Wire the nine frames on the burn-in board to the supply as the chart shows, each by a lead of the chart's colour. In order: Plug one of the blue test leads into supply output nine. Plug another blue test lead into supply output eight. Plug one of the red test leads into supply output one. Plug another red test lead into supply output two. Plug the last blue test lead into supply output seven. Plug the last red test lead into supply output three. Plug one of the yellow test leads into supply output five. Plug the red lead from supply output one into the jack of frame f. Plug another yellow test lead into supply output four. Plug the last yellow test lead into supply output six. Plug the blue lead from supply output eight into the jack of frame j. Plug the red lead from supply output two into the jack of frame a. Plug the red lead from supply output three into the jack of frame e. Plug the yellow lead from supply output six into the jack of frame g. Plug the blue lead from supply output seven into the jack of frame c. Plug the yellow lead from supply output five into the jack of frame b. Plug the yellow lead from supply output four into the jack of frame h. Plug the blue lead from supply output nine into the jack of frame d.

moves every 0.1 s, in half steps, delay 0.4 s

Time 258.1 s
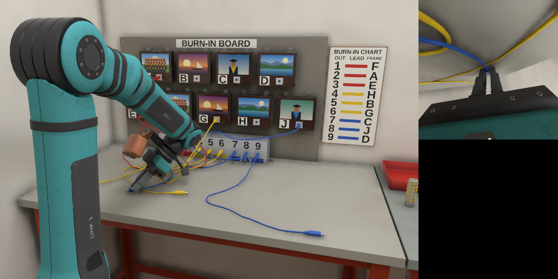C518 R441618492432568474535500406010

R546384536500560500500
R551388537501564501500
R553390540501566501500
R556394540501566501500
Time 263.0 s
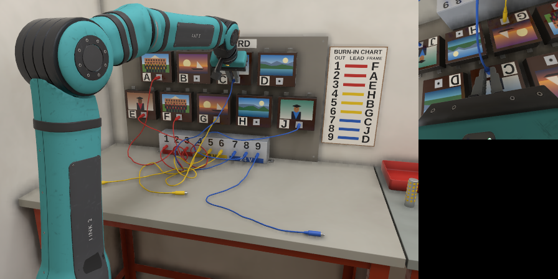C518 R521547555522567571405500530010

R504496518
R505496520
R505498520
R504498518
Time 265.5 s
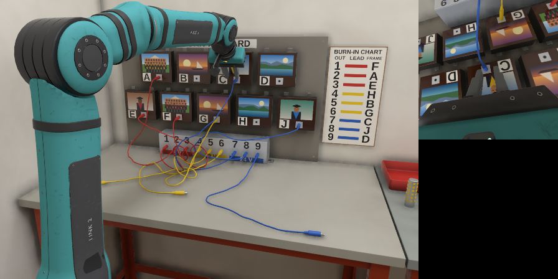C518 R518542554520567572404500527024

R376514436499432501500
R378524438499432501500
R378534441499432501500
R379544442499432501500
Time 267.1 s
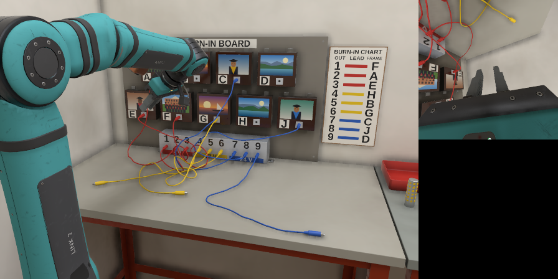C518 R447564519436569534454500411024

R407592459497432500500
R410596462497436500500
R416602462500442500500
R427600468500454500500
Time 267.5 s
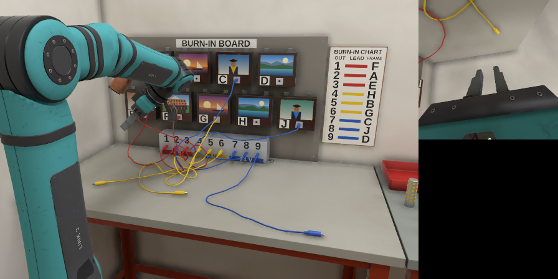C518 R431577513428569509489501401024

R447590474500470500500
R465572484
R482552490
R492534494500498500500
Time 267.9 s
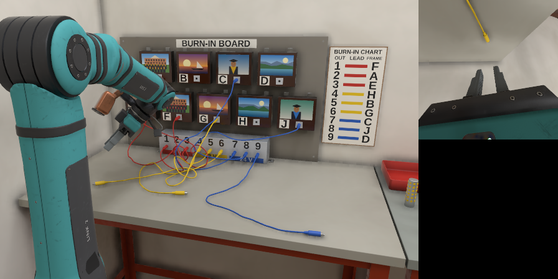C518 R417593507430569484522500403024

hold
R500508497
hold
hold
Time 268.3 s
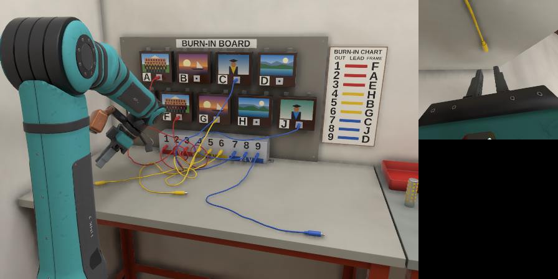C518 R411605505432569477532500405024

hold
R501508499
R501520499
R503542497499498501500
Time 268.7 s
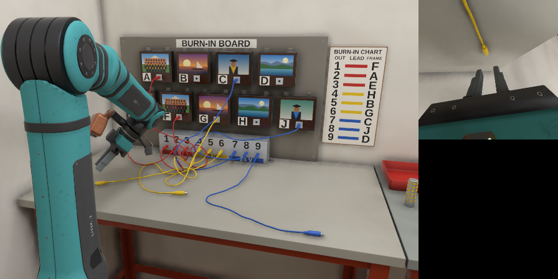C518 R411606505432569477532500405024

R503558494
R503560494
R501550496499500501500
R500532497
R500518497
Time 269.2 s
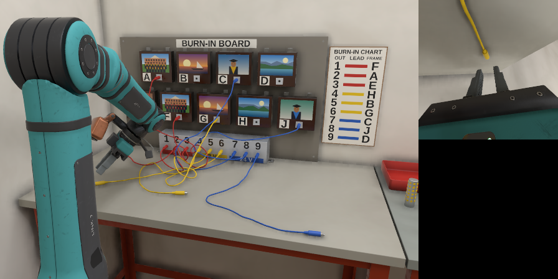C518 R411610505432569477532500405024

hold
R501500499
R501500499500500500475
hold
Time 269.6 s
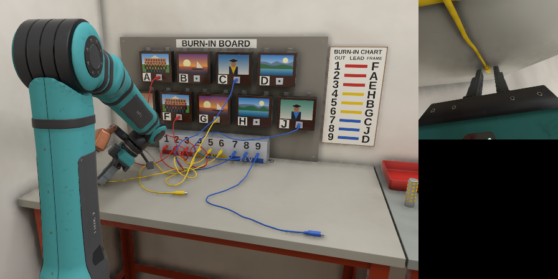C518 R412619504431568476533499405024

hold
hold
hold
hold
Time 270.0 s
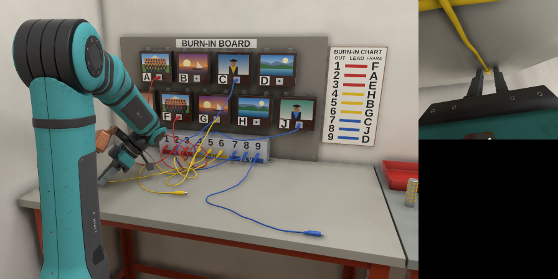C518 R412619504431568476533500405013

hold
R501484499
R506466500
R514432506501508499500
R524404513501518499500
R534388520501536501500
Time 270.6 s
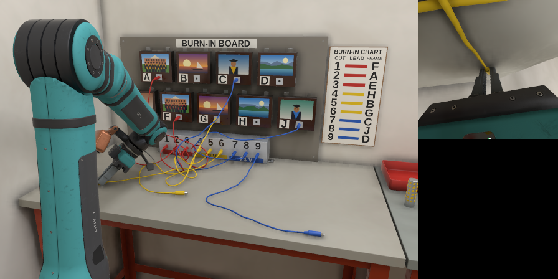C518 R412619504431568476532500405010

R541382524501550501500
R546386527501560501500
R548388529501564501500
R551392532500564500500
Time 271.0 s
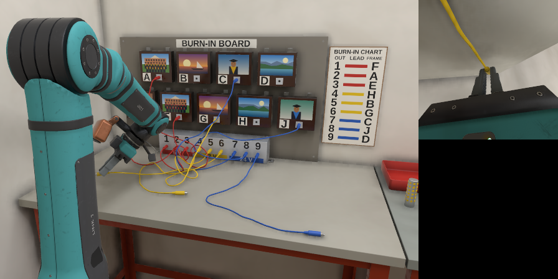C518 R414609506430569480528500404010

R552396533500566500500
R553396535501566499500
R556398535503566500500
R559400537503566500500
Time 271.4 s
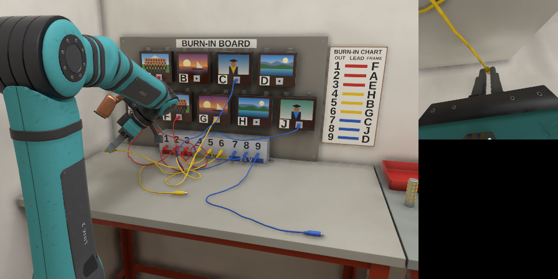C518 R421591510427568502497500400010

R562402540503566500500
R565406543500566500500
R566408545501566499500
R569412547501566499500
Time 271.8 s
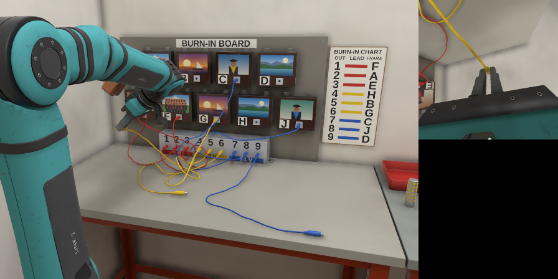C518 R430575516432568527462499408010

R572416550503566500500
R574420553503566500500
R579424557503566500500
R580428559503566497500
